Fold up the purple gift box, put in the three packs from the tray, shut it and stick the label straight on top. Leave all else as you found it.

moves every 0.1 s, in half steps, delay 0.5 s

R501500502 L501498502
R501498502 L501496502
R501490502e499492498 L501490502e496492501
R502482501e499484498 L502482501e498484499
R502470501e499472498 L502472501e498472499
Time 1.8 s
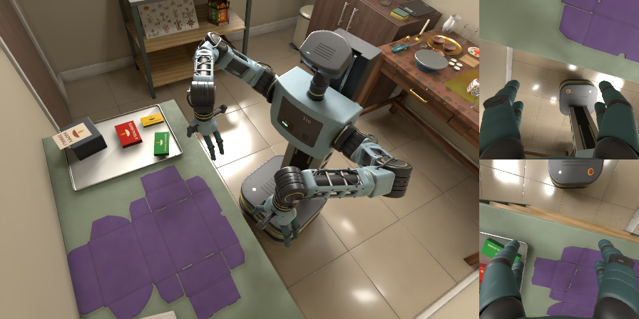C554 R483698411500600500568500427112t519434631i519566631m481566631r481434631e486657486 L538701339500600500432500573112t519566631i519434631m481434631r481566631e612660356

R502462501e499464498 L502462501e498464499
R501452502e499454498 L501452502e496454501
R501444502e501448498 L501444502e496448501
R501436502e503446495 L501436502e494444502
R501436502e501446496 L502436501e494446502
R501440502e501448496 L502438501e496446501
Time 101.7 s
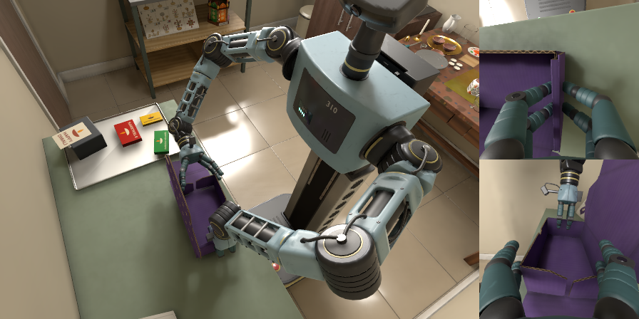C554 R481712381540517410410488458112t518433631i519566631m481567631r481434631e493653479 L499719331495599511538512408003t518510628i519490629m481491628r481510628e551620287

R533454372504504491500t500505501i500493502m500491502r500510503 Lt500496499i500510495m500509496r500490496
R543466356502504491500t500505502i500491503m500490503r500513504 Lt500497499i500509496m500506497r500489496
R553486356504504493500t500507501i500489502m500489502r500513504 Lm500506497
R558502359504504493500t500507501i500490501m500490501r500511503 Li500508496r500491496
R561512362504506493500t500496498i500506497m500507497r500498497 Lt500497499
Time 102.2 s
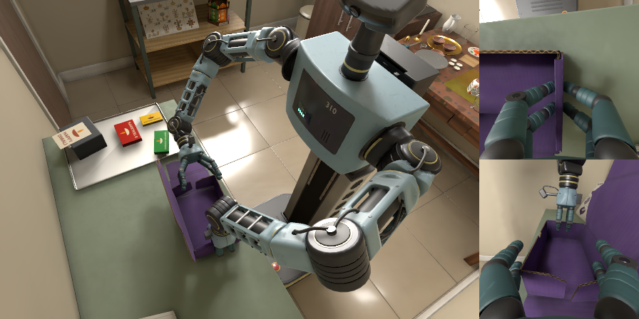C554 R481710380540517410410490458105t518440631i519561631m481561631r481432631e492652479 L499720331499600503539503408004t518511629i519490629m481491628r481511629e547619291

R559516369502506493500i500509497m500510497 Li500507497r500492497
R544518408r500495497
R524520450r500499498 Lm500506498
R507522488
R501524502
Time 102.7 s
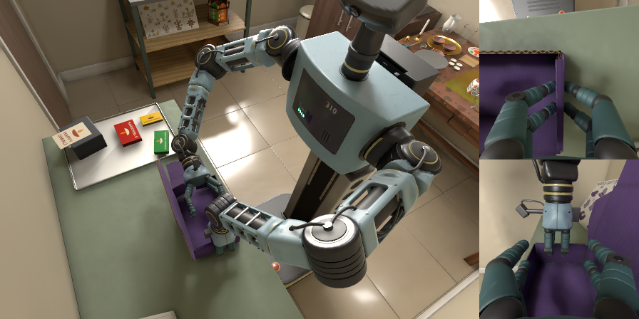C554 R489703350540517410409498460084t518449633i519549634m481547634r481446635e487657465 L499720331500600500538500408005t518512629i519490629m481491628r481512629e547619292

R501520504 Lm500506497
R501520504 Lt500497499
R499520504504500499500
hold
hold
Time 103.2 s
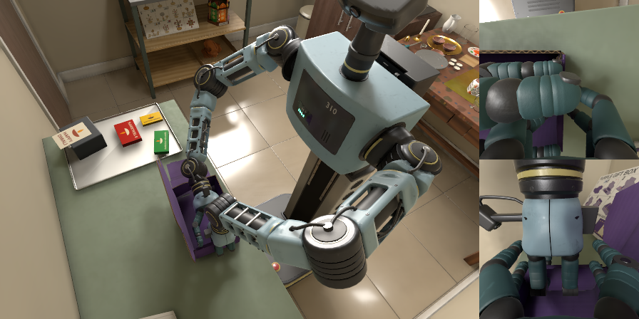C554 R497707332538517409408501462098t518443631i519557631m481557631r481442631e487664450 L499720331500600500538500407005t518512629i519490629m481491628r481512629e547619292

Rm500500501r500500501
hold
R501518502r500500501
hold
R501516502 Lt500495498i500510495m500509496r500489496
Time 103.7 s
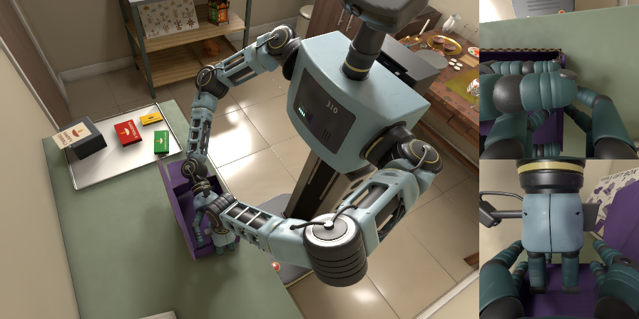C554 R497707332538515409408500461098t518443631i519557631m481557631r481443631e488665449 L499720331500600500538500407005t518512629i519490629m481491628r481512629e547619292

R499500504m500501500 Lt500488495i500519489m500518490r500480490
R496484516 Lt500485492i500525484m500524485r500474485
R483474552
R471466594500500500500
R466460616496496509500r500500499
R468450616493492522500 L504498501
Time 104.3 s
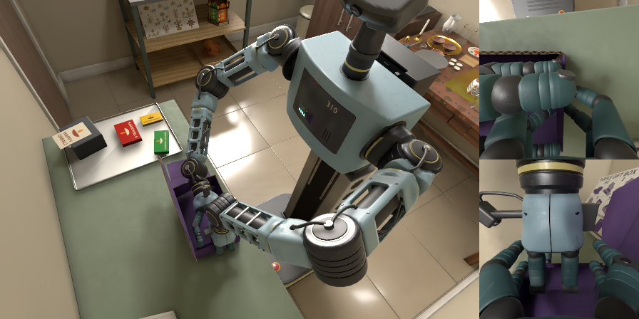C554 R497707332538516409408500461098t518443631i519557631m481557632r481443632e488665449 L499720331500600500538500407005t518512629i519490629m481491628r481512629e547619292

R471452603490486540500 L511498485
R471460594485482554500m500500499 L516500467e524510475
R469474589481478563500 L521500453e533516467
R467484589480476567500 L524500450e540518463
R466492590479476570500 L524498450e544518462
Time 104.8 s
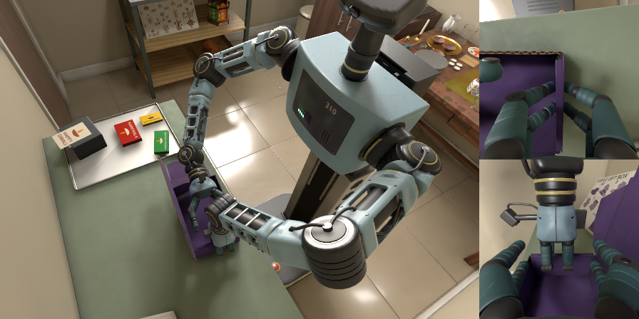C554 R493703345538517409408500462099t518443631i519557631m481558632r481443632e486658462 L499720331500600500538500407003t518511628i519491628m481491628r481511629e547619292

R464498592481478569500 L523500455t500490495i500519489m500519489r500481490
R464498590480478567500 L515500469t500496499i500507497m500507497r500493497
R464500590480478567500 L508500483t500501500i500499500m500499500r500501500
R463510588481476569500 Lt500503500i500497500m500497500r500503500
R463520586481476569500 Lt500505500i500495500m500495500r500505500
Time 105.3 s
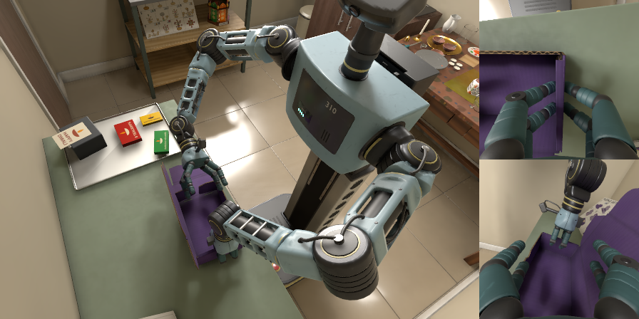C554 R486695366541524412420462453099t518443631i519557631m481557631r481443631e489647478 L502720324500600500538500407003t518511628i519491628m481491628r481511629e552620287

R463534580481478569500 Lt500516501i500482501m500483501r500517501
R463546574480478567500 Lt500515502i500483502m500482502
R463558572483480560500 Lm500486502
R466562567485482554500 Lr500505501
R477546547491488536500 Li500497501r500502501
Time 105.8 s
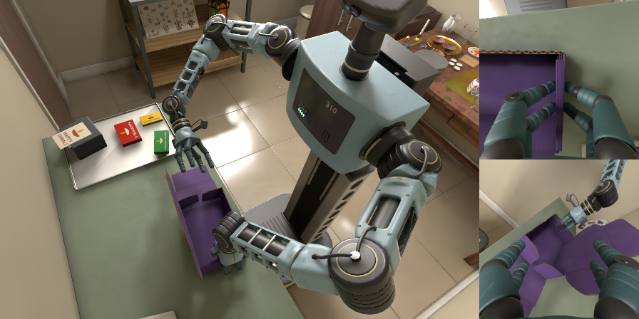C554 R478695385540532414458423451099t518443631i519557631m481557631r481443631e494641488 L504720318500600500538500407008t518513629i519489629m481489629r481513629e557622282

R490524523 Lr500501501
L504500499t500501500
hold
hold
hold
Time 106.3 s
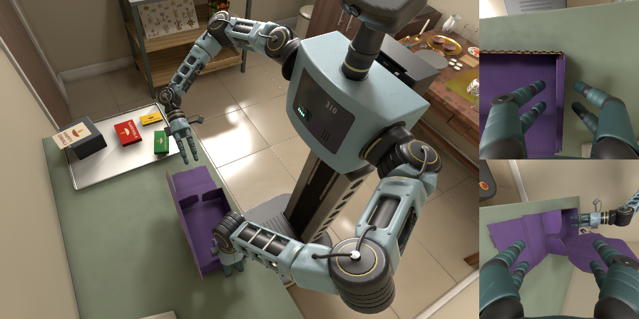C554 R469706402537539416507408460099t518443631i519557631m481557631r481443631e497641491 L504720318500600500538500407041t518529631i519472630m481471631r481529630e557622282

hold
Lt500512500i500488500m500488500r500512500
Lt500524500i500476500m500476500r500524500
Lt500532500i500466500m500466500r500534500
Lt500522501
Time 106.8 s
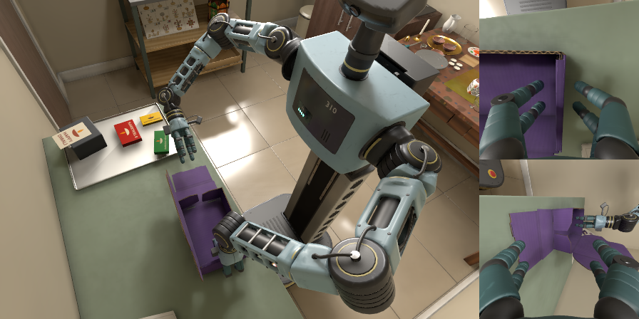C554 R468709405536541416515409462099t518443631i519557631m481557631r481443631e497641491 L504720318500600500538500407043t518530631i519470631m481470631r481530631e557622282

hold
Lt500505500r500506499
hold
Lm500499500
L497506511
L485516531500502500500
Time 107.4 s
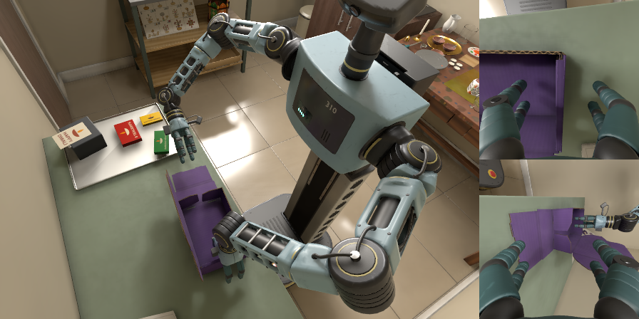C554 R468709405536541416515409462099t518443631i519557631m481557631r481443631e497641491 L504720318500600500538500407104t518561632i519440632m481440632r481560632e557622282

R506512498500502500500 L481530538
R510536497500504500500 L487538528
R514548496 L495542512
R511540495 L501542502
R512524489501502502500 L502534499
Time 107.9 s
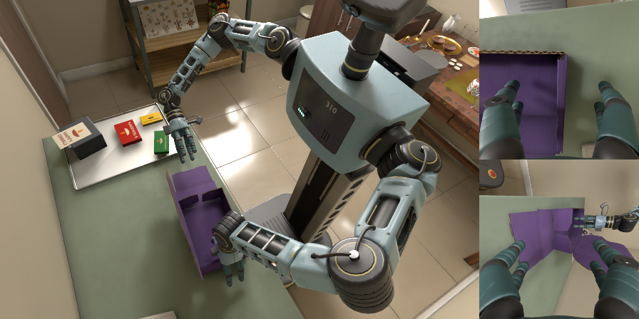C554 R468709405536541416515409462099t518443631i519557631m481557631r481443631e497641491 L504721319500600500538500407112t518566632i519434631m481434631r481566631e557622283

R511510479
R510504477
hold
R505496488 Lt501500500
R505486488 L504512499m500501501
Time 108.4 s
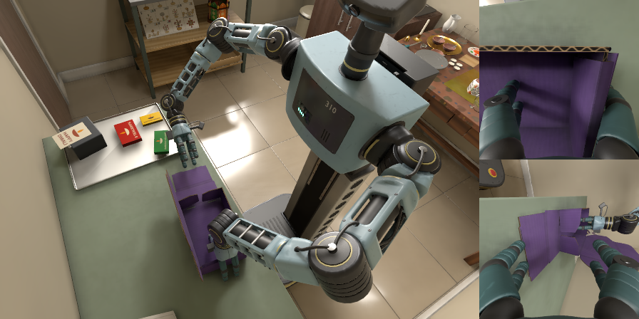C554 R469715405534540415514408462099t518443631i519557631m481557631r481443631e497645489 L501728324500600500537500407112t518566632i519434631m481434631r481566631e551628287

R505474486 Lt501500500
R506460484t500501501 Lm500502501
R509450479t500504502
R515444469t500506502
R519444456t500509503 Lt500499500
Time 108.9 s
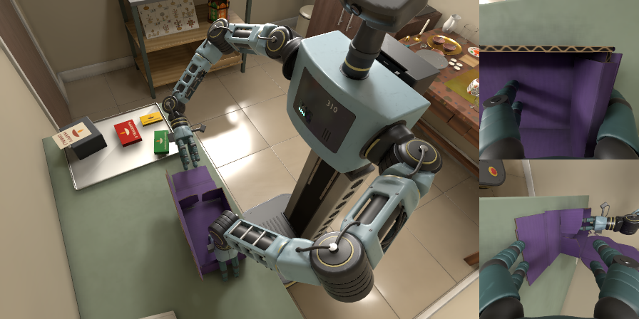C554 R470716402533542416515409461099t518442630i519557631m481557631r481443631e496645488 L501729324499600501537501407112t518566631i519434631m481433631r481566631e552629287

R524448440t500511503 Li500501501
R519454454t500513503
R504460491t500515504
R489484530t500513503 Lt500499500r500499500
R474520565t500502500 Li500499500
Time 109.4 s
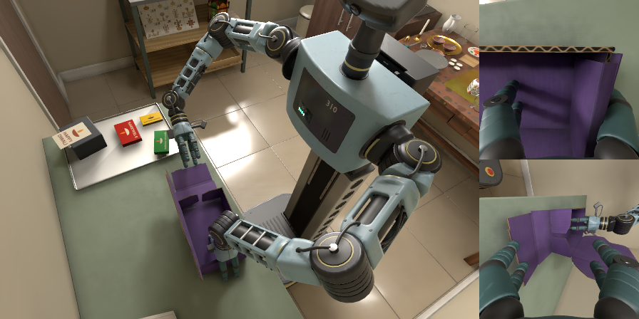C554 R472708399533543416515410460106t519435629i519557631m481557631r481443631e497641491 L501729324499600501537502407112t519567631i519434631m481434631r481566631e552629287

R474554567498500499500t500495499
R482578548500500500500 Li500500499m500501500
R492576523504500501500t500495499
R502558499507500504500
R505534488509500504500
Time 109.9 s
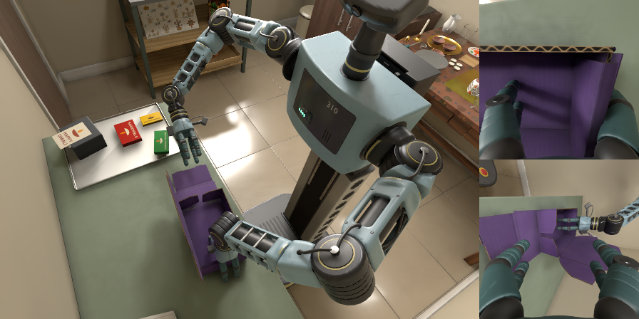C554 R472700397533542416515409461092t519450633i519557631m481558631r481443631e497638492 L501729323499600502537502407112t519565631i519434632m481434631r481566631e552629287

Li500499500
hold
hold
Lm500500501
hold
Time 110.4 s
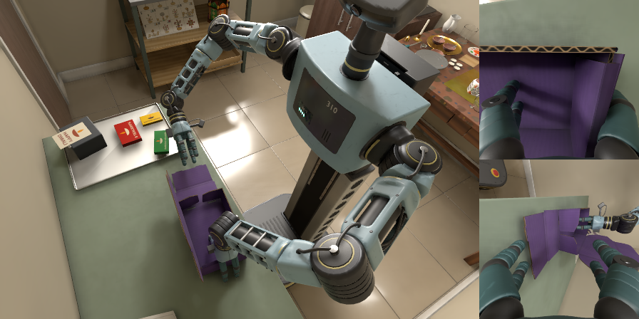C554 R469714405533543416515410459098t519443631i519557631m481558631r481443631e497643490 L501729323499600502537502407112t519566631i519435631m481434631r481566631e552629287

Lr500499501
Lt500500501i500499500
R501500502
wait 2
Lm500501500
hold
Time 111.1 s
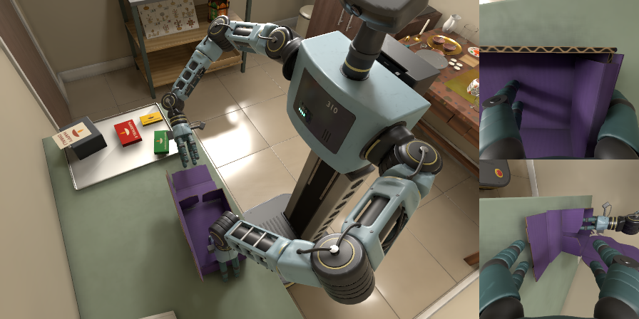C554 R470715404533545417516411457099t519443631i519557631m481558631r481443631e497643490 L501729323499600502537502407112t519566631i519434631m481434631r481566631e552629287

Lt500499500
R503502495
R511506472507500502500
R521510445512500505500 Li500500501
R530508424514500507500
R532504417512500505500
R536502416 Lm500502500
R534496417
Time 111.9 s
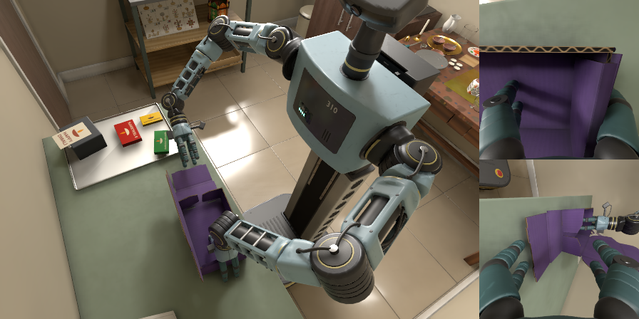C554 R470715404533545417516411457099t519443631i519557631m481558631r481443631e497643490 L501729323499600501537501407112t519566631i519434631m481433631r481566631e552629287

R532482425 Lm500502501
R528464435t499500500 Li500501500
R524448442 Lr500498500
R524440442
R526448435r500501501 Li500501500
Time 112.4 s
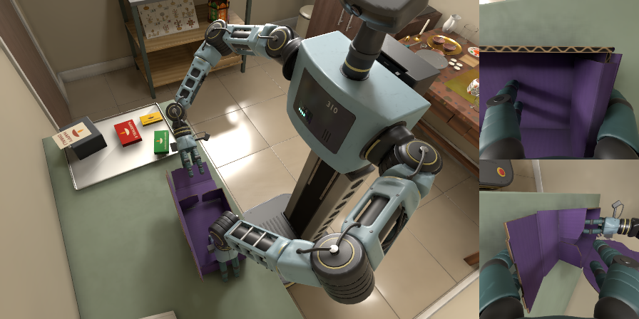C554 R475717390532553421519415450099t519443631i519557631m481558631r481443631e494646486 L501729323499600502537502407112t519566631i519433632m481433631r481566631e552629287

R528460433t500502501
R522476449 Li500501500r500498501
R511486479i500499501m500498501r500503501
R490490525t501508501i500490502m500489502r500512502
R474488567r500511502 Lm500503501
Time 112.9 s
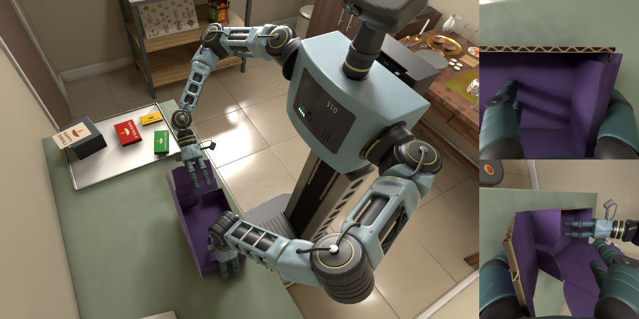C554 R481710375531553421519415450100t518441631i519557631m481558631r481441630e490646481 L501729323499600502537502407112t519566631i519434631m481434631r481566631e552629287

R462486593501500502500
R459488604502500501500t500505500i500494500m500494500r500507500 Lr500498501
R458492602507500502500t500504500i500495500m500495500r500506500
R460496601509500504500t500505500i500493499m500494499r500507499
R461502597511500503500t500506500i500491499m500492499r500509499 Li500502501
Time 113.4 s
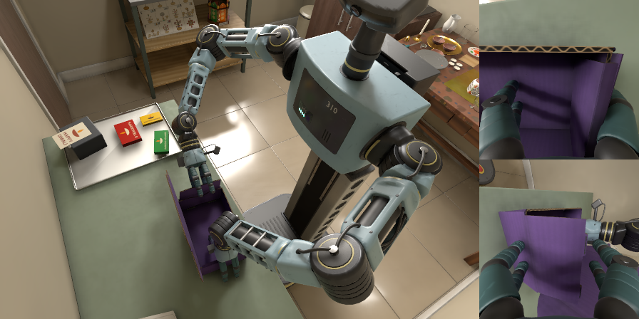C554 R484704368531553421519415450096t518443631i519555632m481555632r481444631e488645478 L501729323499600502537502407112t519566631i519433631m481433631r481566631e552629287

R464510590511500503500t500502500i500501499m500500499r500500499 Lt499498500m500503502
R467520579511500503500t500510499i500492499m500490499r500509499
R474526567510498506500t500510499i500490499m500489499r500511499
R483522544507498504500t500511499
Rt500512500i500488500m500488500r500512500 Lt500499501r500498502
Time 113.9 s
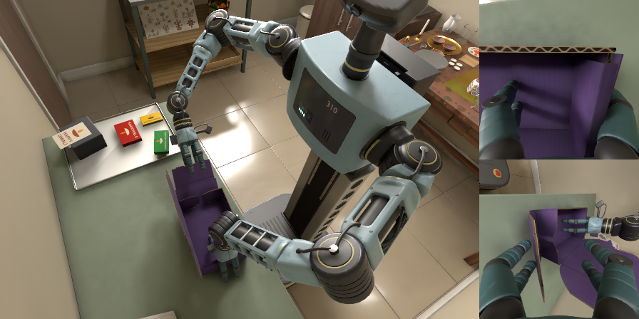C554 R475702389530556423520417448076t519452632i519544633m481544632r481455632e495638490 L501729323499600501537502407112t519566631i519434631m481434631r481566631e552629287

Rt500512500i500489500m500495500r500510500 Lm500504501
Rt500507500i500495500m500495500r500505500 Lt501499501
Rt500505500i500496500m500496500r500504500 Li500502501r500497501
Rt500506498i500490497m500489497r500510497
Rt500502500i500498500m500497500r500502500
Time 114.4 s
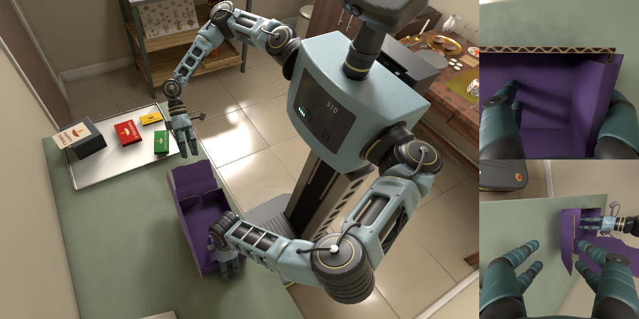C554 R469706405529562427523422442052t519465631i519533631m481532631r481467631e498634494 L501729323499600502537502407112t518566631i519434631m481433631r481566631e552629287

R503512495504502501500t500506499i500490498m500491498r500509498
R507534486511502503500t500499501i500503501m500503501r500497501
R515550469516500506500t500498501
R524552448516500506500 Lr500497500
R529536430512500505500e470524462
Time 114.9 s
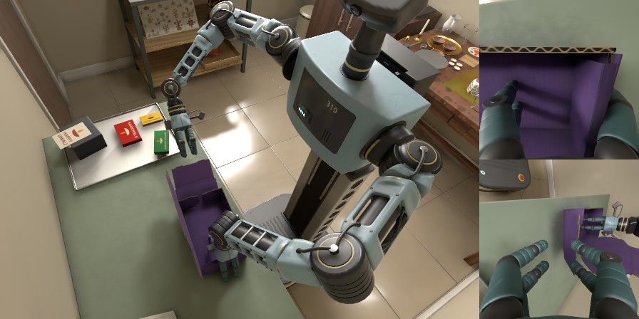C554 R469706406529563428523422441029t519477631i519523631m481523631r481477631e498634494 L501729324499600501537502407112t519566631i519434631m481434631r481566632e552629287

R533514419
R534492417 Lr500497501
R536476418 Lr500497501
R535470419502500501500 Li500503502
R536474416507500504500
